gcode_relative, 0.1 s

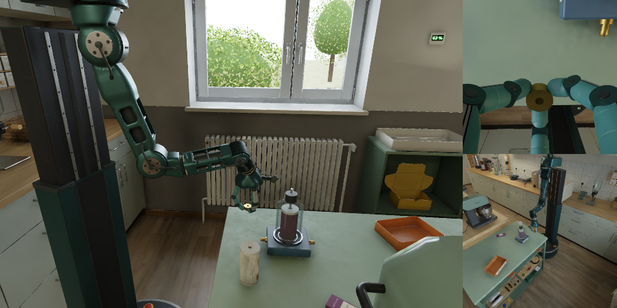R 398 255 92, 0 -1 -100, -25 -97 1, 21, tips 0 -19 150, 16 9 151, -17 10 151. Base. Camera 680 -601 640, -35 87 -35, 93 38 0

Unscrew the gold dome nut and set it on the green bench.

G91 G1 X-1.1 Y-0.1 Z-14.6 A-0.1 B0.0 C-0.4 S6.2
M100 (middle) -0.9 -1.1 0.0
